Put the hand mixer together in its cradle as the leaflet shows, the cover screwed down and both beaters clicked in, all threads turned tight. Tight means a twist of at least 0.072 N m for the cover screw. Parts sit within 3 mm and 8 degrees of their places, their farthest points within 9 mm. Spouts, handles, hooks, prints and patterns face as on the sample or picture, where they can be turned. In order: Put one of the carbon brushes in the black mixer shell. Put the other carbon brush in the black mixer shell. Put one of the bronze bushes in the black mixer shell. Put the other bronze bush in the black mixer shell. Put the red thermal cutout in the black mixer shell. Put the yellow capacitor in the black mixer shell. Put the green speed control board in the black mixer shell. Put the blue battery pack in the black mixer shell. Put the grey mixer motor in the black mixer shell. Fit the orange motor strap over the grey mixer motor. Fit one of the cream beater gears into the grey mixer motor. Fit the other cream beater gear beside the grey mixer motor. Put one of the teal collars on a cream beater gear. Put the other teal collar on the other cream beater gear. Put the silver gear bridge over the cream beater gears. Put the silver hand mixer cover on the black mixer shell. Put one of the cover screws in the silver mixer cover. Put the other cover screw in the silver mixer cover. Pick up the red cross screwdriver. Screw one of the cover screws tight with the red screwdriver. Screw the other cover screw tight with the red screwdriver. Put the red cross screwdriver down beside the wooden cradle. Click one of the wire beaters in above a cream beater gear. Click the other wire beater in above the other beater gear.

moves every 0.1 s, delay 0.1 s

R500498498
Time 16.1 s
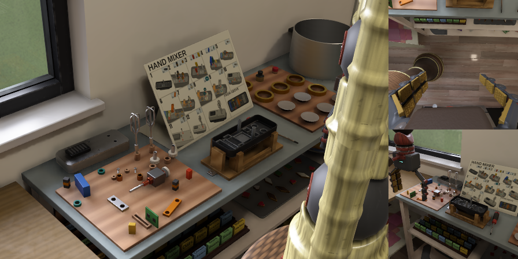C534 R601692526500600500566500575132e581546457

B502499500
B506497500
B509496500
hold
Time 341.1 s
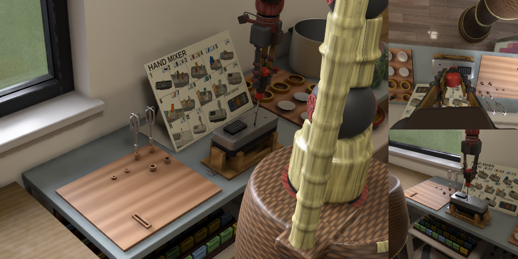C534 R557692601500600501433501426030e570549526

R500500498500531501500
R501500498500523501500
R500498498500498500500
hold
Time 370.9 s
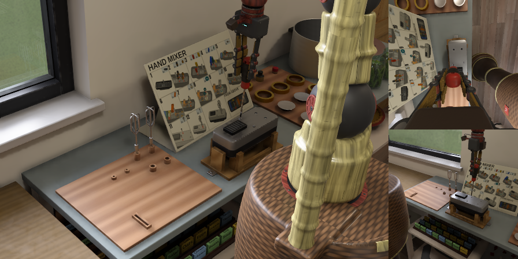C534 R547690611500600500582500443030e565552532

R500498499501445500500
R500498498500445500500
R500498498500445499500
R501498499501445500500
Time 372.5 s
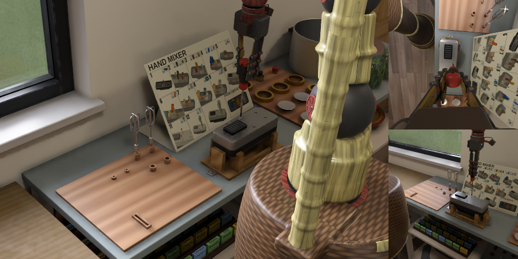C534 R547690611500600500411500545030e565552532

R500498498500469500500
R500503499500483500500
R500507499
R500505498500499500500
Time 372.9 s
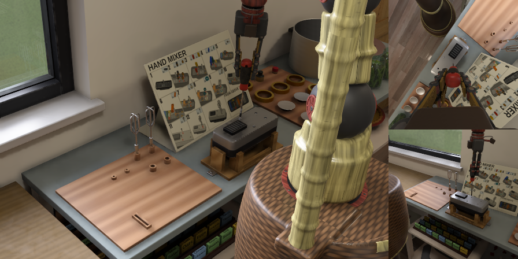C534 R547691611500600500400500508030e565553534

R500501497
hold
hold
R500501498500508500500
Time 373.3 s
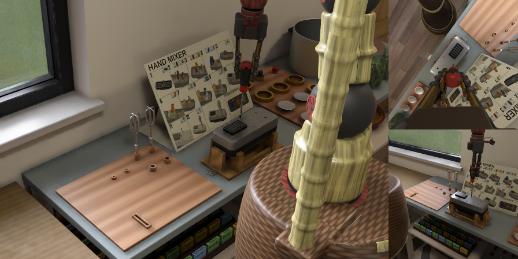C534 R547691611500600500400500507030e565553534

R500501498500518500500
R501501498500528500500
R501501497500536500500
R501501497500539500500
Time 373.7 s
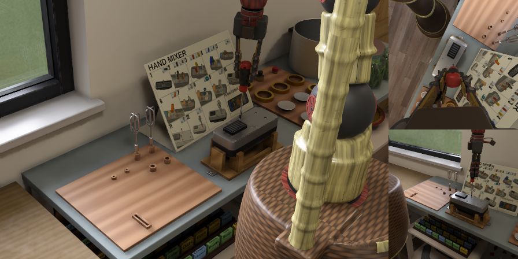C534 R547691611500600500407500537030e565553534

R501501497500540500500
R501501498500540500500
R501501498500540500500
R501501497500540500500
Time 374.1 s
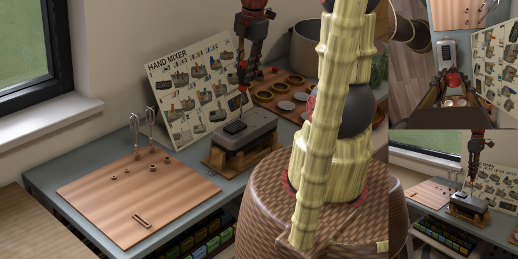C534 R547692611499600500443499582030e565553534

R501500497500539500500
R501500497500539499500
R501500498499538499500
R500498498500490500500
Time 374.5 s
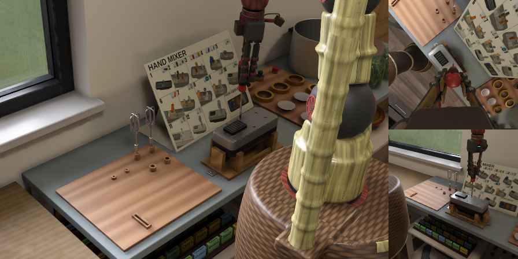C534 R547692611499600501496499600030e565553533

hold
R500498498
hold
hold
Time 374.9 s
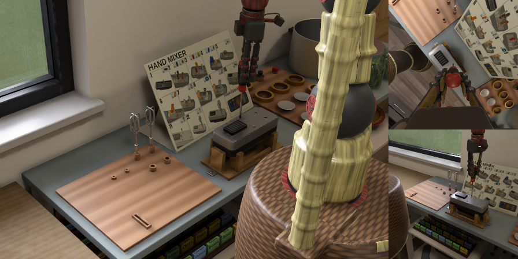C534 R547692611499600501480499598030e565553533

R500490498
R502481499500501500500
R509473504500505498500
R518477507500509495500
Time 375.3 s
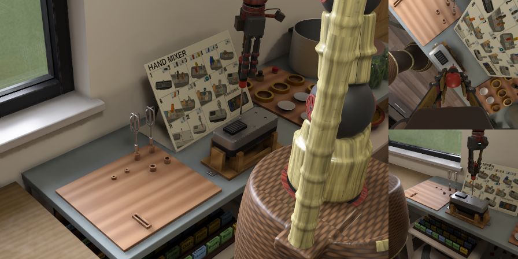C534 R549686612500600501483499599030e566551531

R524487513500512493500
R528499516499515491500
R530507517499516490500
R530508517500516490500
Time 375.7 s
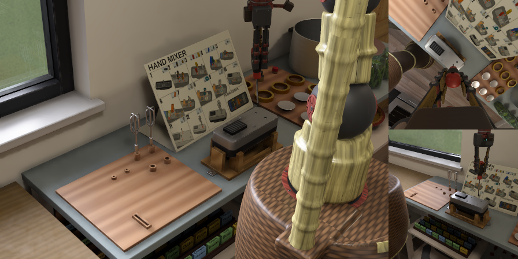C534 R558684618510599499501501600030e567552534

R531510515499516490500
R531512514499517491500
R531517515499517491500
R530520516498516491500
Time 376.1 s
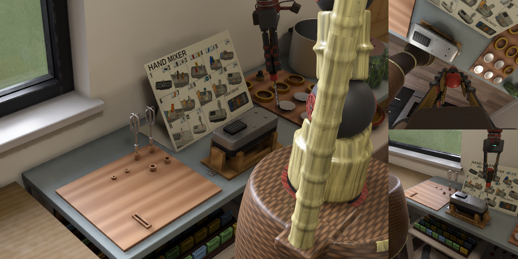C534 R573690627524597492529501596030e569562547

R530524516497515491500
R528527515497515491500
R523528511498513493500
R518526508499509495500
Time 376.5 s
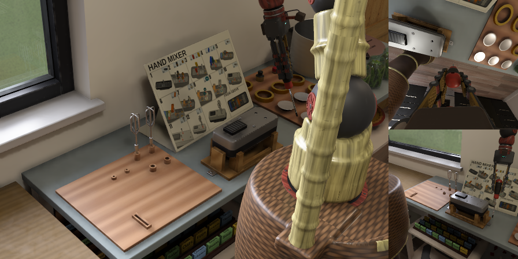C534 R585702634532593480549501587030e571578561

R512523504499506497500
R508521501499504497500
R505520501500502498500
R503520501500502499500
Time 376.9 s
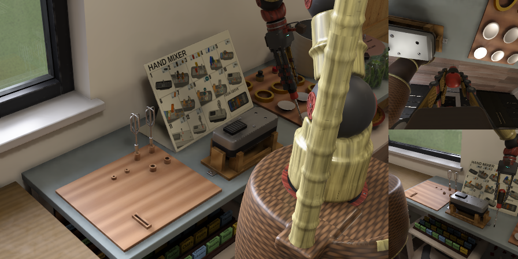C534 R589713636535591477555500584030e572587567

R502521500
R501521499
R501518499
R500513498
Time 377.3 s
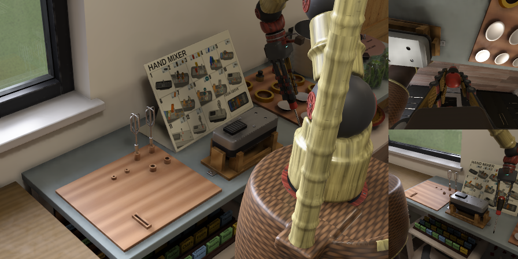C534 R589722637535591476556501583030e572594570

R500507498
hold
hold
hold
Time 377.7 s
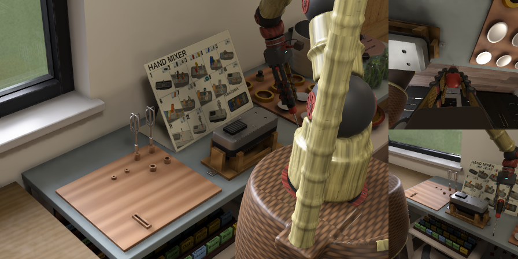C534 R589725637535591476556500583030e572595571

R499502499501500500505
R498506500
R493508503502500502500
R487508508503500504500
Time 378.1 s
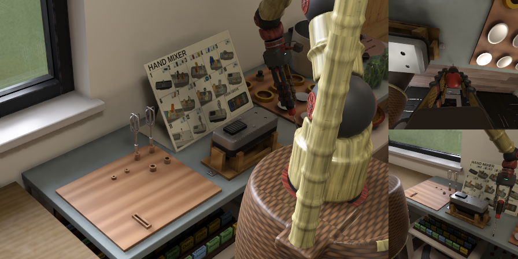C534 R588727638534591477556500583030e571597571

R483510510504500506500
R482514511505500507500
R483516511506500508500
R483518510506500508500
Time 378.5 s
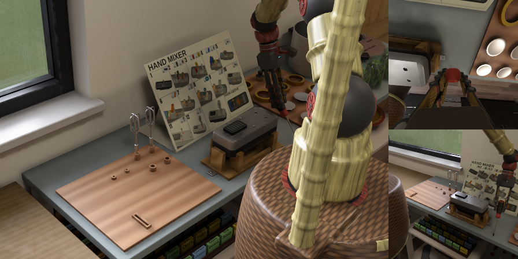C534 R580733643526595483556500583031e570601573

R485519509506500508500
R486520508505500508500
R487521508505500508500
R489522507506500508500
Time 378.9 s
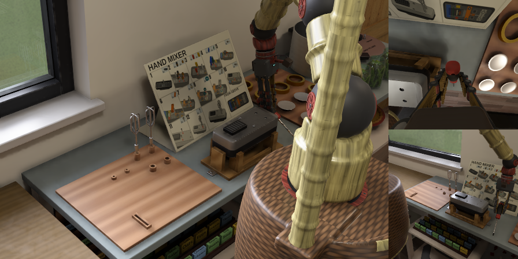C534 R574743647516598489556500583031e571606574

R491520505506500507500
R494516503505500506500
R495514502504500505500
R496513501503500504500
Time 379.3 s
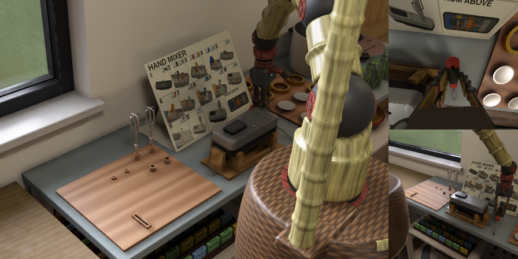C534 R571750649508600495556500583031e572609575

R497513501503500504500
R497512501503500504500
R498511500503500504500
R498509500503500504500
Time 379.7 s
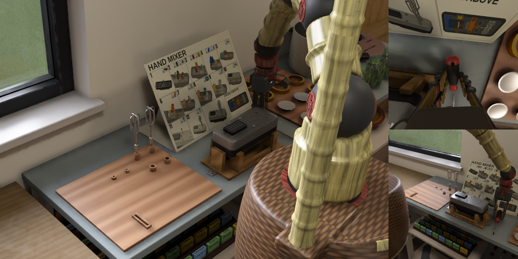C534 R569757650502600498556500583031e573614576

R499505499
hold
hold
R500498499
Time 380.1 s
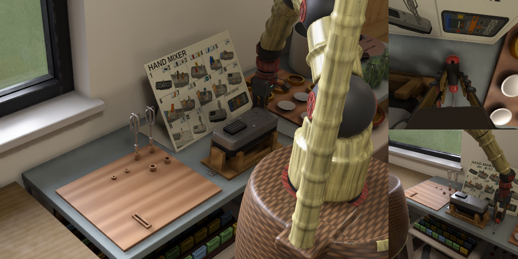C534 R569759650500600500556500583030e574614576

hold
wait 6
R500498498500500500516
hold
hold
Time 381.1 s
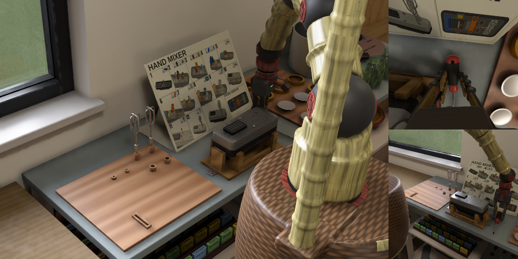C534 R569759650500600500556500583030e574614576

hold
hold
hold
hold
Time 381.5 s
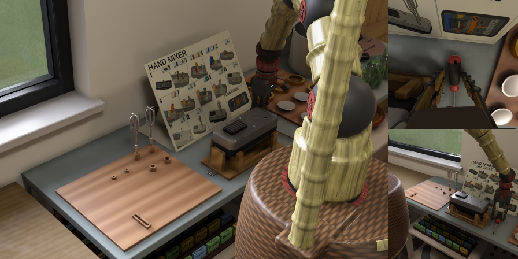C534 R569759650500600500556500583047e574614576

hold
R500491499501500500506
R500482499
R500468499
R500459497
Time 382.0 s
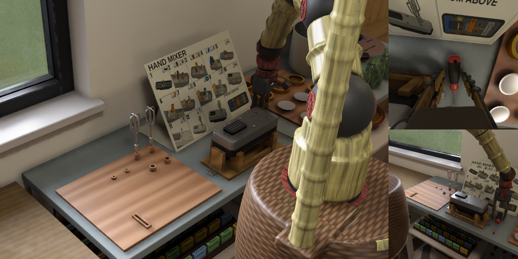C534 R569754650500600501556499583048e574608574

R497450497500499500500
R493448494499497500500
R482451490499494500500
R471458484499490500500
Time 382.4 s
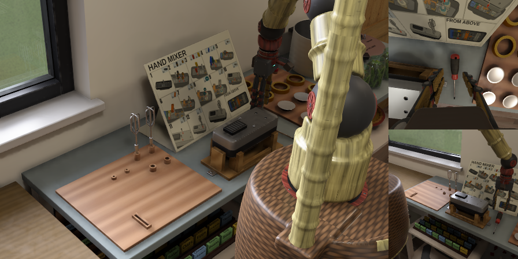C534 R567734649500600501553499585053e572592568

R461469478499486499500
R457477476499484499500
R455482475499483500500
R455483475499483500500
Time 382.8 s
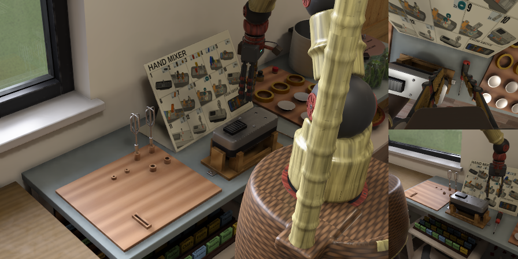C534 R550722640501600500535499594053e563581560

R454484473499483500500
R454484474499483500500
R454485474500483500500
R453487474500483500500
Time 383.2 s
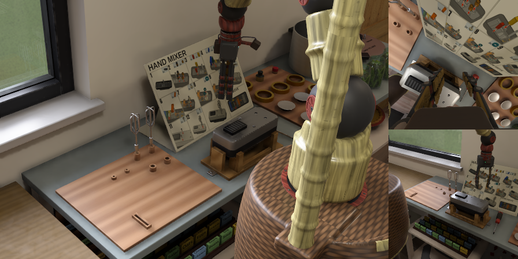C534 R531716629502600500510500600053e552575553

R453488474499483500500
R453488474499483500500
R453489474499483500500
R453491473500483500500
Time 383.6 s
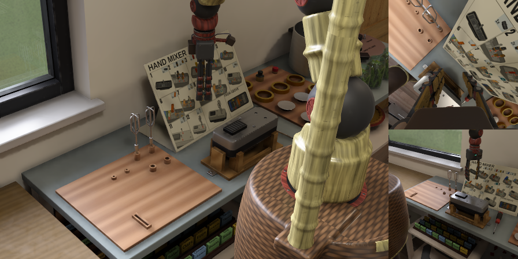C534 R510711617503600501484500599053e542571545

R453492473500483500500
R453492473500483500500
R453493474499483500500
R453494474499483500500
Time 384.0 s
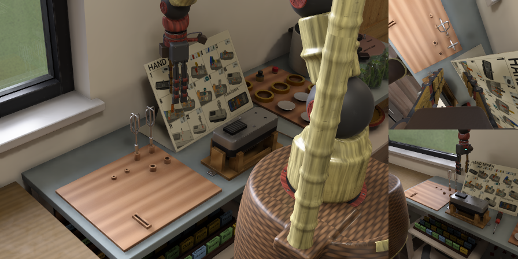C534 R490709606504600501459500591053e532570538

R453495474500483500500
R454495474500483500500
R460498477500485501500
R469502482500488501500
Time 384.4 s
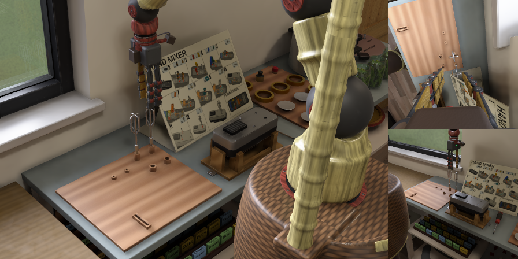C534 R470707594504600502438501578053e522571532

R483508489499493501500
R494511496
R500508500500499501500
hold
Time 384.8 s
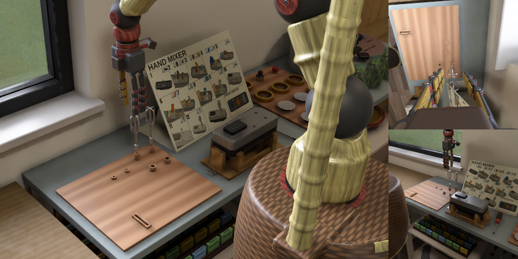C534 R463711590504600502431501572053e519574532

hold
hold
hold
hold
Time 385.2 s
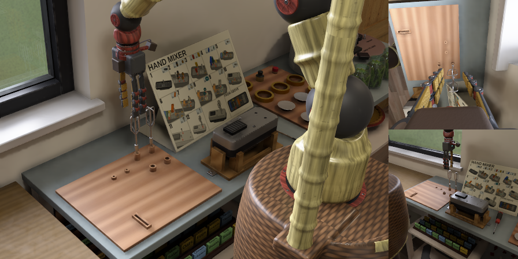C534 R463711590503600502430501572053e519574532

hold
R502499501
hold
hold
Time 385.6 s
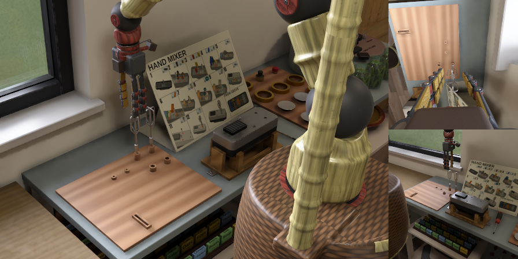C534 R463712591503600502430501572053e519574532

R502498500
hold
hold
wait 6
R501504498500499500500
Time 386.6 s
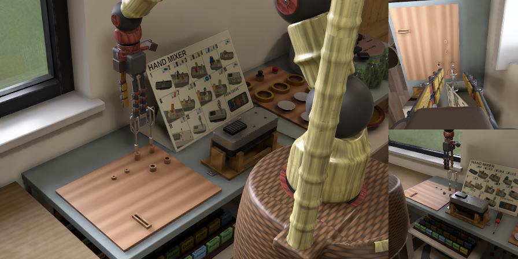C534 R463711591503600502430501572053e519574532

R502509496500498500500
R502512496
R502512498
R502513500
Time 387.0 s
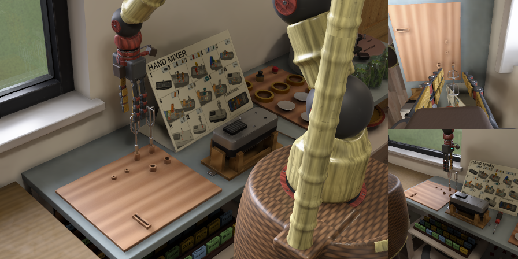C534 R464717590503600502429501571053e518576533

R502512500
R502512500
R502512500
R502511500
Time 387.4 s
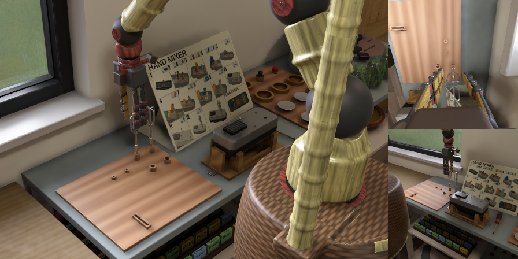C534 R464723590503600502429501571053e516580535

R501509500
R501505500
hold
hold
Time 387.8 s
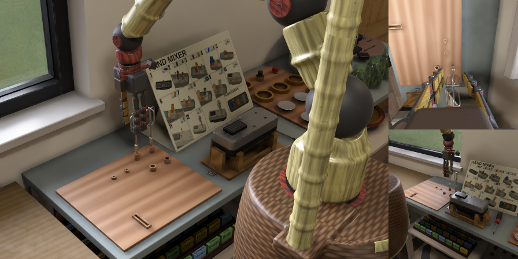C534 R464726590503600502429501571053e516582536

hold
hold
R501498499500500500473
hold
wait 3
